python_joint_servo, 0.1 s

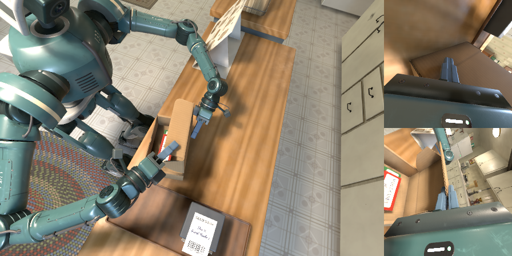R joints 31 64 -22 114 127 -43 -126, 467 -171 229, 38 91 -14, 27 4 96, 5. L joints 78 24 -85 77 120 -60 42, 504 -34 64, -15 -72 -68, 10 -70 71, 0. Torso joints 303. Base. Camera 543 -373 762, -7 46 -88, 95 31 9
right.servo_j([0.547, 1.111, -0.389, 1.998, 2.219, -0.755, -2.203])
right.gripper.move(0.005)
left.servo_j([1.367, 0.426, -1.481, 1.337, 2.088, -1.049, 0.737])
left.gripper.move(0.000)
torso.move(0.303)
base.move(0.000, 0.000, 0.000)

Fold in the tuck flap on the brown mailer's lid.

right.servo_j([0.760, 1.224, -0.467, 1.950, 2.224, -0.956, -1.816])
right.gripper.move(0.024)
left.servo_j([1.367, 0.425, -1.480, 1.335, 2.089, -1.050, 0.735])
